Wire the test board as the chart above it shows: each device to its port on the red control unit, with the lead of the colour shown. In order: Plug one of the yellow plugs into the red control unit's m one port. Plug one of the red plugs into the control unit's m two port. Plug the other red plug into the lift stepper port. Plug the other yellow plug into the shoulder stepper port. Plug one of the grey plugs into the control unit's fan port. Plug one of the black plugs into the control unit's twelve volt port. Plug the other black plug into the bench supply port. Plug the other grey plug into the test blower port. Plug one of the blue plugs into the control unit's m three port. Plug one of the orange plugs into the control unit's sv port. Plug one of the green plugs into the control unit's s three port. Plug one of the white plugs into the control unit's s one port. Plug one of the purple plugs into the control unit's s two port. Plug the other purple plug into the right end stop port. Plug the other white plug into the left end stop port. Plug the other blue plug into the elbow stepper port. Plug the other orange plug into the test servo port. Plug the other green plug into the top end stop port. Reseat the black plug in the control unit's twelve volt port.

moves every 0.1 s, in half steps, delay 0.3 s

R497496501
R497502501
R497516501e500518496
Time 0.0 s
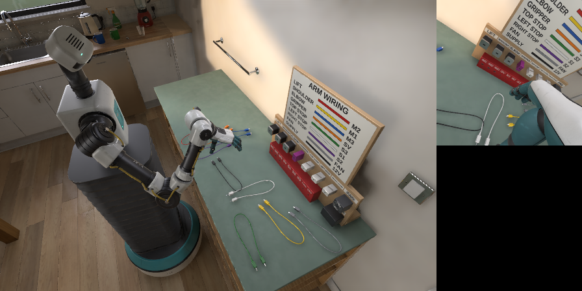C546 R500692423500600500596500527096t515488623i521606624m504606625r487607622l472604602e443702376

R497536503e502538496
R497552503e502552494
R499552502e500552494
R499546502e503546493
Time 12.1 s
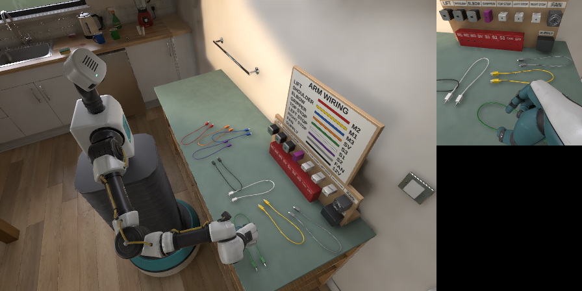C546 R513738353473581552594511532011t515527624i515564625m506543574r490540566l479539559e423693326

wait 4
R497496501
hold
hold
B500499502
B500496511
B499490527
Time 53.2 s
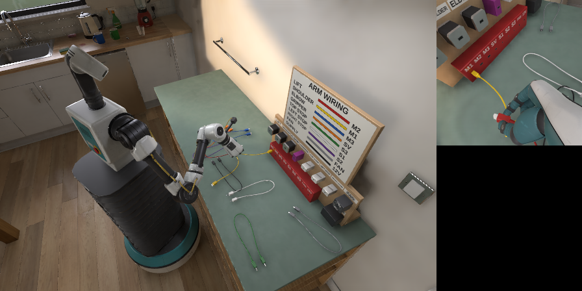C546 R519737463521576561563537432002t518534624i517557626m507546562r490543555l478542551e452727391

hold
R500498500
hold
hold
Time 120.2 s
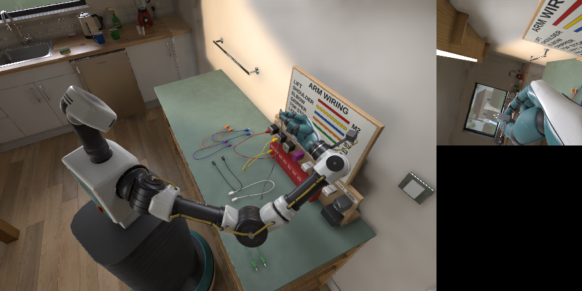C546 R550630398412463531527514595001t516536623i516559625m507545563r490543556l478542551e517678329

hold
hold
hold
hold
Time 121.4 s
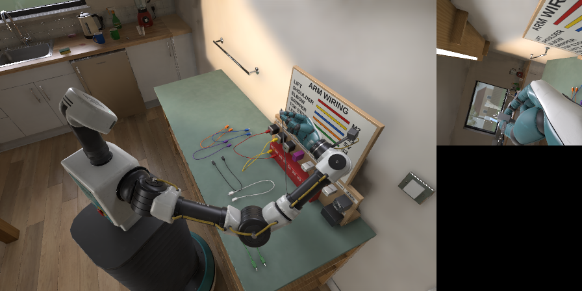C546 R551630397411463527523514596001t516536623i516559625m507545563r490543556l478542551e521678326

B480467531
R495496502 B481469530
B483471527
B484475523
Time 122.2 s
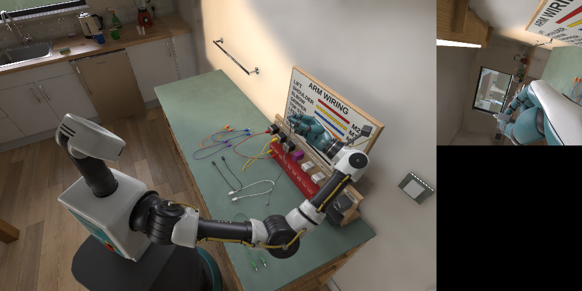C546 R557630394408463512508514599001t516536623i516559625m507545563r490543556l478542551e538678320

hold
hold
hold
hold
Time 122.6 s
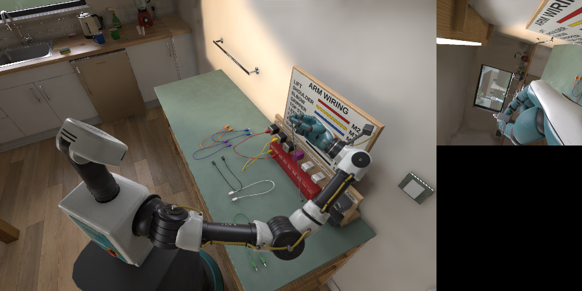C546 R557630395408463511506514599001t517535624i516558625m507545563r490543556l478542551e540678320

hold
hold
hold
hold
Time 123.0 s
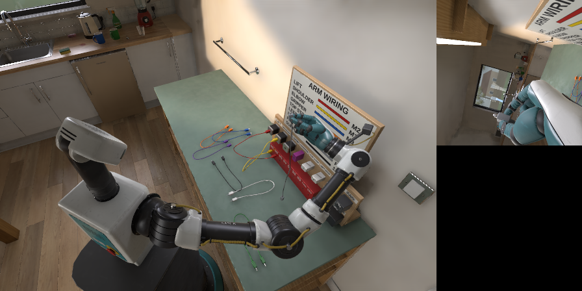C546 R558630394408463511506514599001t517535624i516558625m507545563r490543556l478542551e540678320

hold
hold
hold
hold
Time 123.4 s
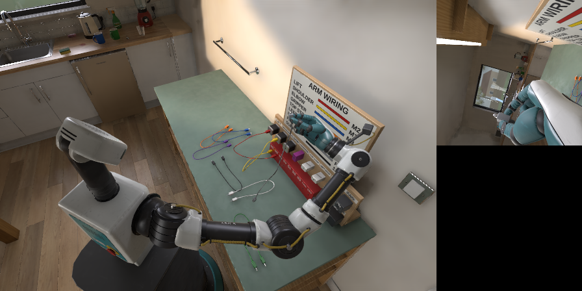C546 R557630395408463511506514599001t517535624i516558625m507545563r490543556l478542551e540678320

hold
hold
R484496496498496495500
R471494492496492490500
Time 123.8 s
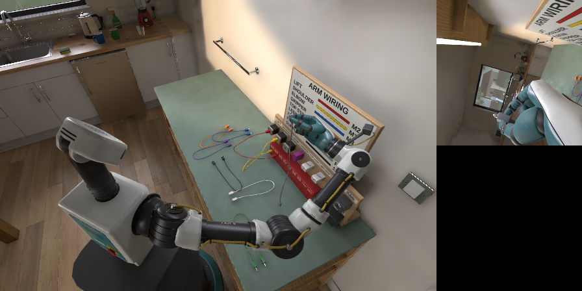C546 R557630394408463511506514599001t517535624i516558625m507545563r490543556l478542551e540678320

R449490487493488482500
R429490483489482476500
R413488479486476470500
R410488477485474468500
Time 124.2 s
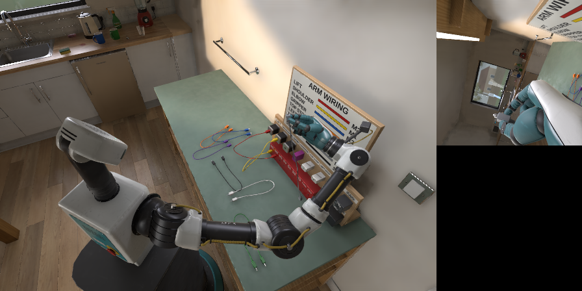C546 R550630393404472507501518598001t517535624i516558625m507545563r490543556l478542551e540677319

R412492478486476466500t501515495i503485494
R423502483486478470500t500513496i502487495
R446518488491484479500
R472536495495490487500t501511497i502488496
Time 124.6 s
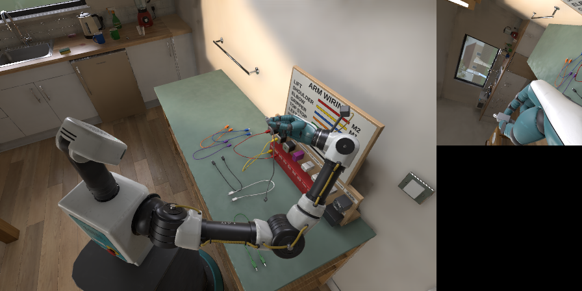C546 R535630389401491493491528595001t517535624i516558625m507545563r490543556l478542551e540675320

R494552500497494492500
R507562503t502512496
R513568505
R513568505500502500500
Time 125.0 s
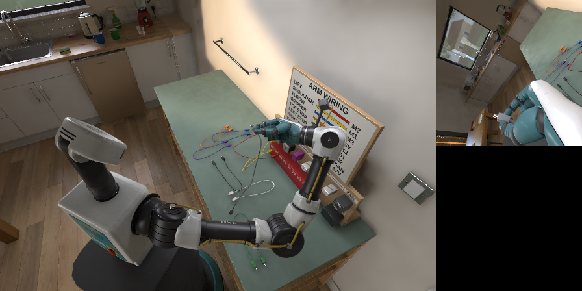C546 R528637387401501485486534593001t516535624i516558625m507545563r490543556l478542551e540677320

R511570511497508497500t502513496i502486495
R509578519494514493500t501511496i501488495
R509586530489526491500t502513496i502486495
R511594541485536489500t501511496i501488495
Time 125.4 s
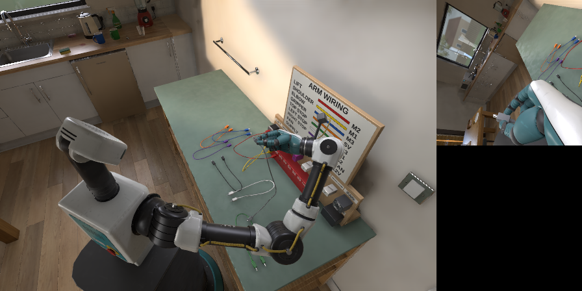C546 R531652389401501487488535593001t516535624i517558625m507545563r490543556l478542551e539681315

R515598546482542486500t502515495i502486495
R520600545480544485500t502518493i502483492
R523602542480546485500t503521492i504480491
R527606540478548484500t503524490i504477489
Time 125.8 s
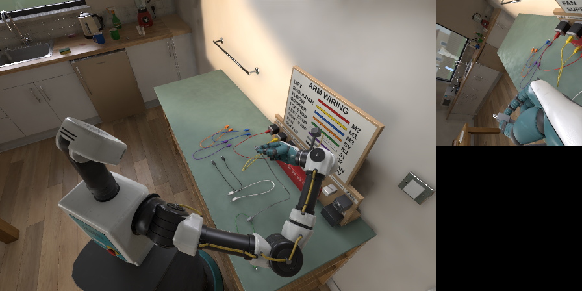C546 R534672398401508509511545589001t516535624i516558625m507545563r490543556l478542551e537683306

R529604534478550484500t504526489i505475488
R531602530479550483500t504527488i502473486
R531598524479548483500
R531592520478548484500i505474487
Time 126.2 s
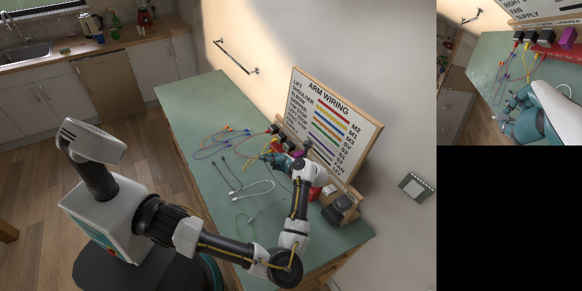C546 R541695407410520538543554572000t515536624i519558625m507545563r490543556l478542551e535683299

R529586514479546487500
R528580510482544486500
R528572505482544486500
R528566501482546486500
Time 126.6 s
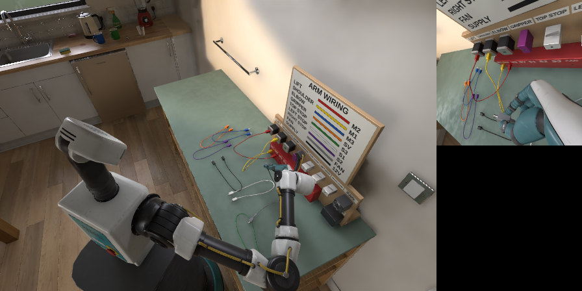C546 R548716411429537560568558546000t516536624i516558624m507545563r490543556l478542551e532691296

R529554497480548485500
R531540494478550484500
R533524490478554484500
R532514485477556484500
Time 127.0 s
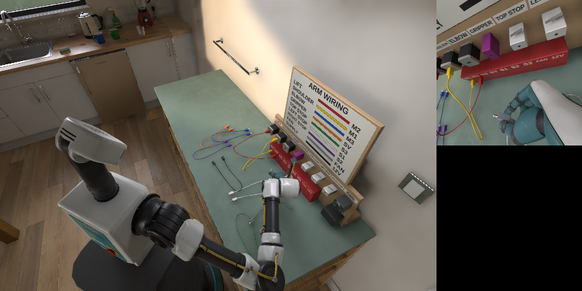C546 R556731411454551572583554515000t516536624i517558624m507545563r490543556l478542551e523708300

R531508483477558484500
R529506482477558484500
R526504480475558483500
R523506481475558483500
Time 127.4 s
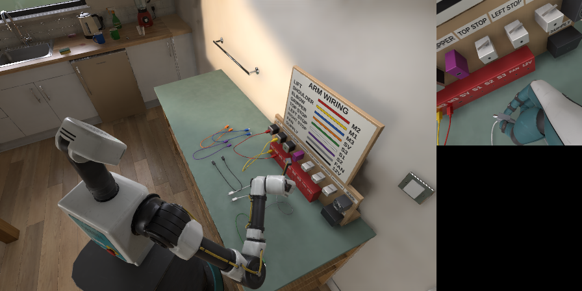C546 R564736408488567573586544474000t516536624i517558624m507545563r490543556l478542551e511724313

R517510485475558483500t506527487
R514516488475558483500
R511520494475558483500
R511522500475556481500
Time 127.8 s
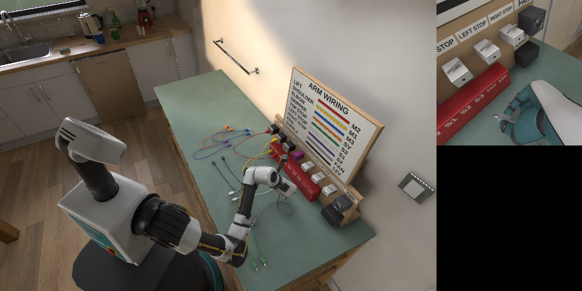C546 R571738403523578558572526436000t516536624i517558624m507545563r490543556l478542551e499732334

R514528508478548484500t501526488
R521536513484538487500
R527540514490524492500t498519492i503480491
R527538514495512496500t498511497i502488496m500500499r499501499l500500499
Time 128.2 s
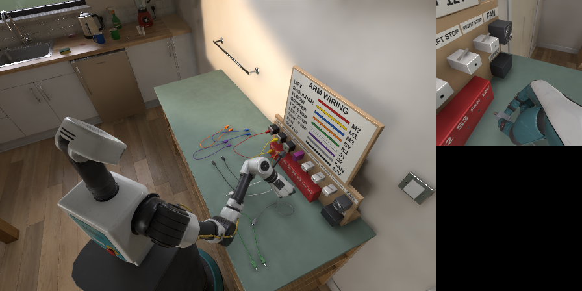C546 R575744402549582530545506411000t520537623i516558625m507545563r490543556l478542551e492730352

R519524510t498512496i502487495
R510512507t499515495i503484494
R504504502t500514495i503486495l501500500
R500498500t500511496i502488496
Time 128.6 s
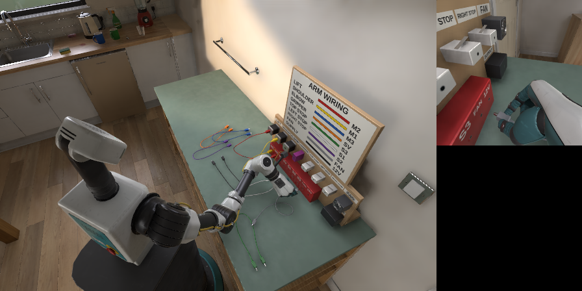C546 R581752404555581520534500406001t518535624i516558625m507545562r490544555l478542550e494726359

hold
Rm500500501
hold
R498496499
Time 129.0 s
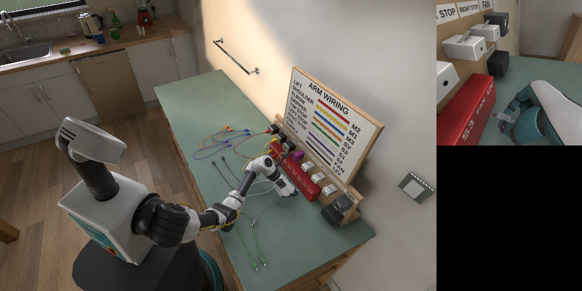C546 R582753404555581520534500406001t517535624i516558625m507545562r489544555l478542550e494725360

R504498502497498501500
R511498505496494505500
R515498506496492505500
R517498507497494503500
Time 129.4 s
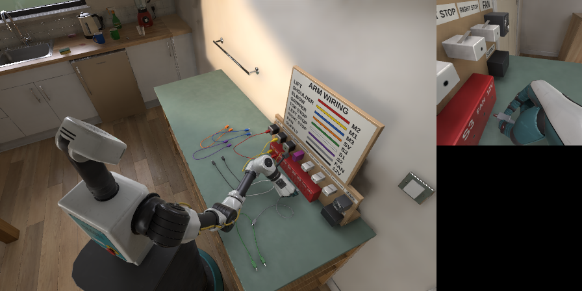C546 R583754405554582520535499406001t517535624i516558625m507545563r489544555l478542550e494725360

R512496507
R508494506
R505496504
R504496502
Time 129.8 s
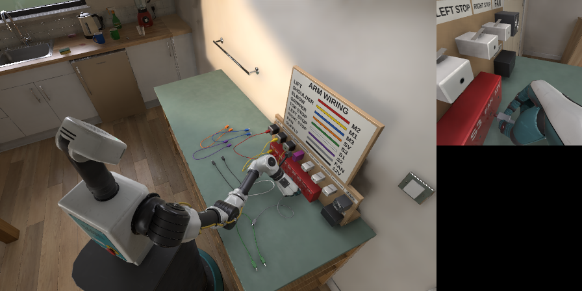C546 R586754406552583520538498408001t517535624i516558625m507545563r489544555l478542550e497723362

hold
Rt500515495i502485494r500500501
Rt501518494i503482493l500500501
Rt502520492i504479491
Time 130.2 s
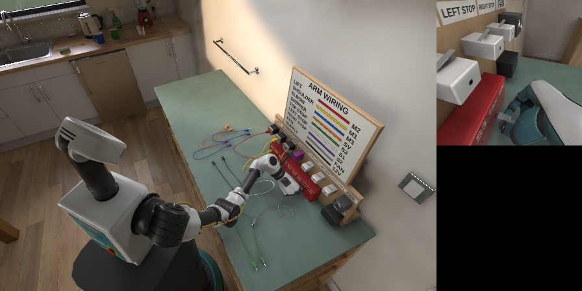C546 R587754407552583520538498408001t517535624i516558625m507545563r489544555l478542550e497722363

Rt502523490i504477489
Rt502526489i505474487
Rt503526488i505472486
R499496502
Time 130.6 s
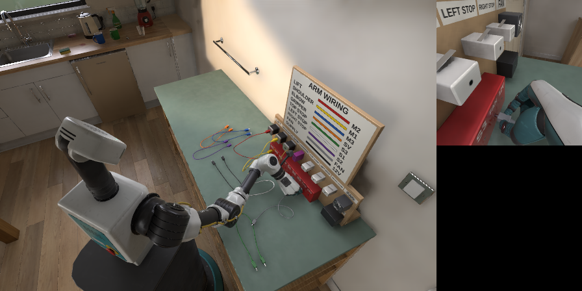C546 R587754407552583520538498408000t516536623i516558625m507545563r490544556l478542551e497722363

R501496503
R505496504
R508496508
R510496508
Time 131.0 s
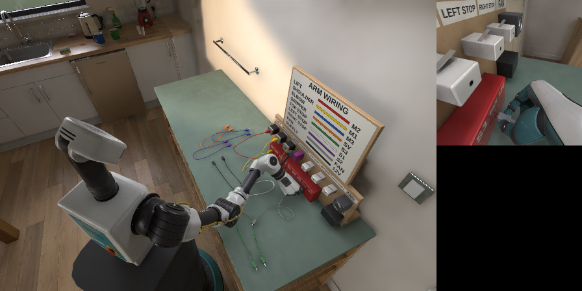C546 R587754407552583520538498408000t516537623i516558625m507545563r490544556l478542551e498721363

R510496508
R510496508
R510498508
R508498508
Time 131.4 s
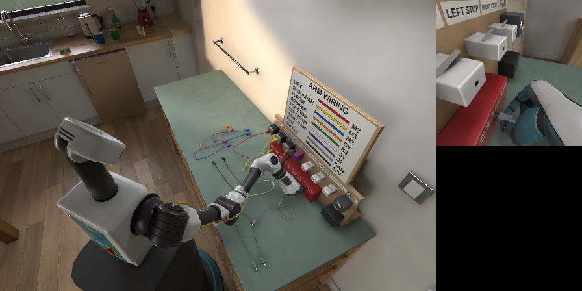C546 R588754407552583520538498408000t515537623i516558625m507545563r490544556l478542551e498720364

R505496509500498500500
hold
hold
R502498505t504520492i504477490
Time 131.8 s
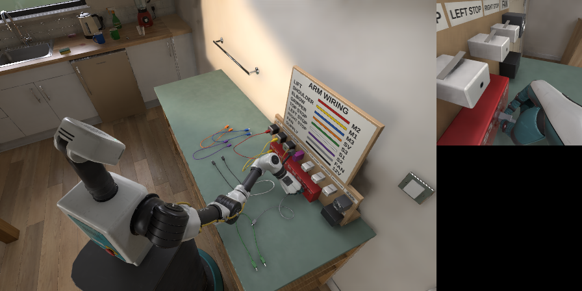C546 R589754408551584519538498408000t515537623i516559625m507545563r490544556l478542551e499719365

R498498504t502508498i502491497
R498498504t500499500i500501500
R498498504t499497500i498503500
Rt499495500i498504500
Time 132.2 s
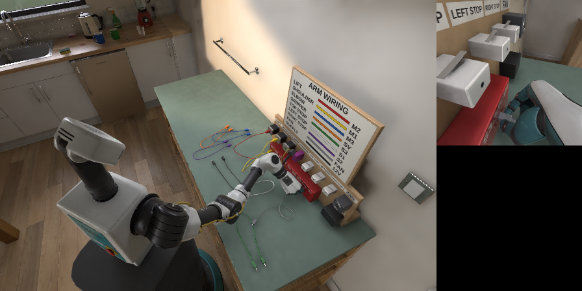C546 R589754408551584519538498408001t516537623i517560625m507545563r490544556l478542551e499719365

Rt500492501i499505500m500500503r500499502l500500502
Ri499504500m500499506r501497504l501498505
Rt500495501m500499504r501496505l501497505
Ri500500499m499499506r500498506l501498505
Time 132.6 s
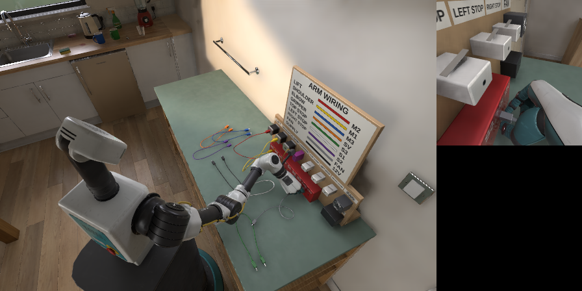C546 R589754408551584520539498408007t515532623i515565626m507545563r490543557l478542551e499719365

Ri500499500m499501504l500500502
Rr500501503l500500502
Rm500500502r500500502l500500502
Rm500500502r500500502
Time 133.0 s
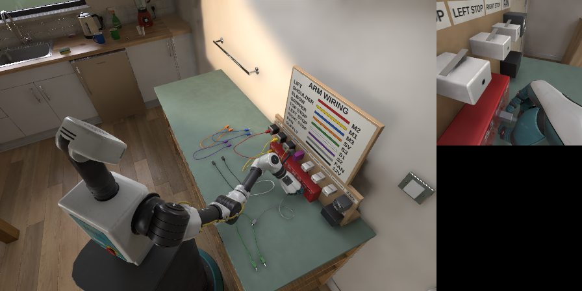C546 R589754408551584520539498408012t515528624i515567625m506544570r490540563l478540557e499720365

Rl501500501
Rm500500502
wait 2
R496492498t500498500i500501500
R493486497
R485474494
R478462491
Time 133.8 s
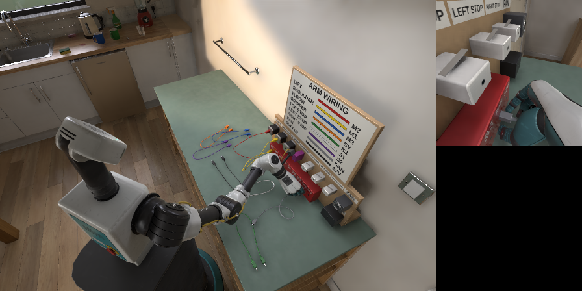C546 R589754408551584520539498408013t515527624i515567626m506544574r490540566l479540559e499720365

R464448487500496500500
R452442486500488500500
R438448491501474503500
R428458496502460505500
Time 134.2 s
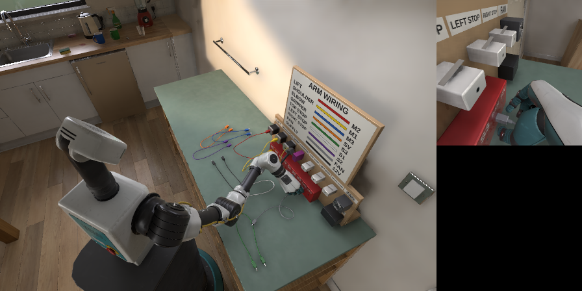C546 R586748407551584520539498408015t515526624i515568626m506544574r490540566l479540559e497723362

R423474502502448505500
R424486505502440505500
R423492507502436505500
R423494509503436508500
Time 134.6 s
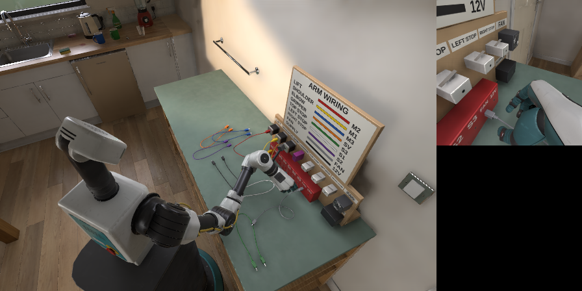C546 R572739406543584531558500419015t515526624i515568626m506544574r490540566l479540559e489731353

R422494510503436508500
R424494509501438507500
R427496508502442505500
R433496509502446505500
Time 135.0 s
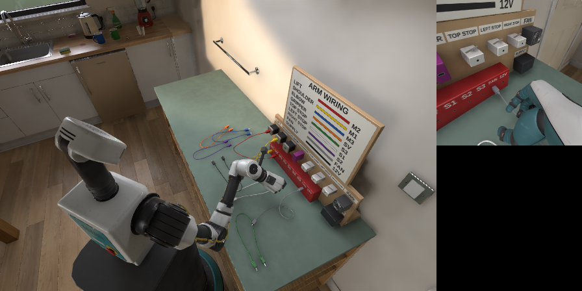C546 R554738409518585549590506457015t515526624i515568626m506544574r490540566l479540559e481738341

R449496507502458505500
R470496505502474505500
R484498502501488503500
R493498501
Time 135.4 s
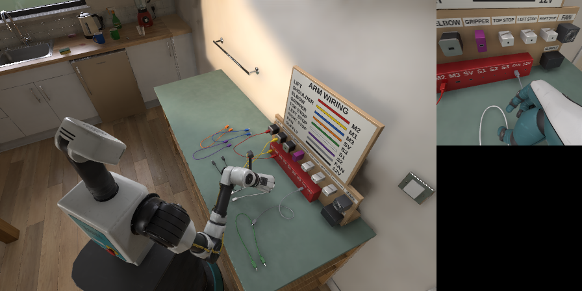C546 R541738411498585553599509490015t515526624i515568626m506544574r490540566l479540559e479740333

hold
hold
hold
hold
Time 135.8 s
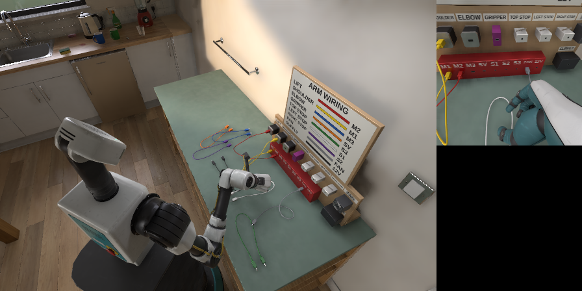C546 R538738412492584553599510498015t515526624i515568626m506544574r490540566l479540559e479740332

hold
R499498502
hold
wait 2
B500503500
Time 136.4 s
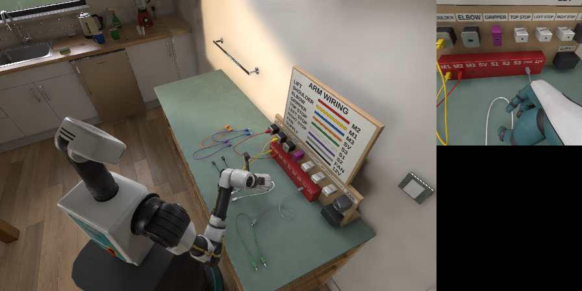C546 R538738412492584553599510498015t515526624i515568626m506544574r490540566l479540559e479740332

B501512500
B501525500
B502538500
B503549500
R492496503 B503556500
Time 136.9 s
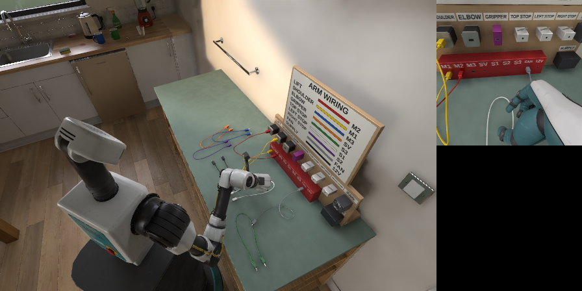C546 R535738414492584553599511498015t515526624i515568626m506544574r490540566l479540559e474740335

B503560500
B503562500
B503560500
B503556500
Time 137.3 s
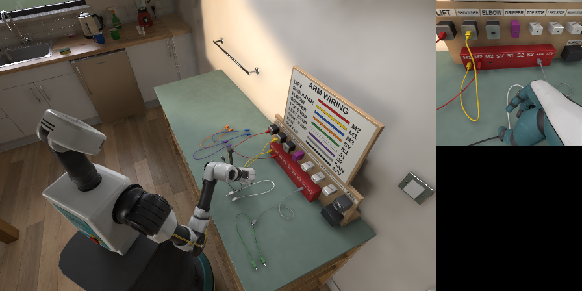C546 R516738425492584553599510498015t515526624i515568626m506544574r490540566l479540559e453740347

B502549500
B502539500
B501527500
B501514500
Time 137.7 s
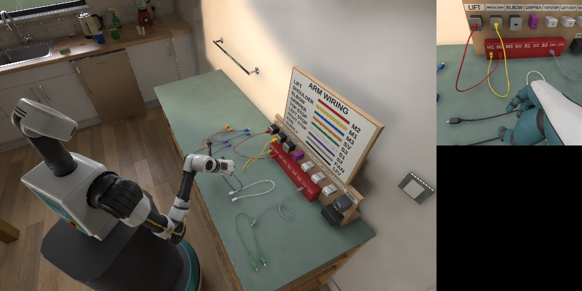C546 R492738439492585553599510498015t515526624i515568626m506544574r490540566l479540559e433740358

hold
hold
hold
hold
